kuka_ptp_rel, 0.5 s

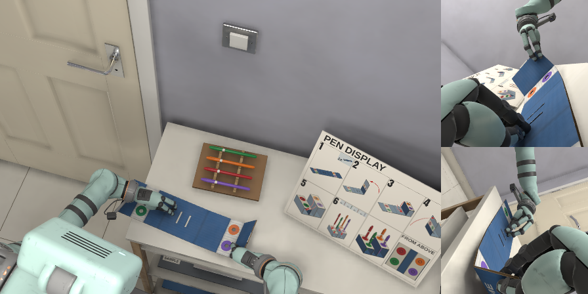R joints 1 33 -8 108 99 -72 -68, 391 -194 64, 42 24 -87, 1 96 27, 0, tips 13 32 104, 18 43 105, 3 42 105. L joints 21 8 -9 64 115 -81 -75, 444 34 11, 12 -64 -76, -12 75 -65, 0, tips 11 -42 102, 18 -42 105, 3 -43 105. Torso joints 286. Base. Camera -126 -296 1678, 44 15 -89, 38 -92 3

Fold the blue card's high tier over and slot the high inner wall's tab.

R: PTP_REL {A1 5.38, A2 -3.86, A3 -13.72, A4 14.45, A5 -38.26, A6 -13.19, A7 24.24}
L: PTP_REL {A1 0.05, A2 -0.03, A3 0.04, A4 -0.22, A5 0.04, A6 -0.03, A7 -0.15}
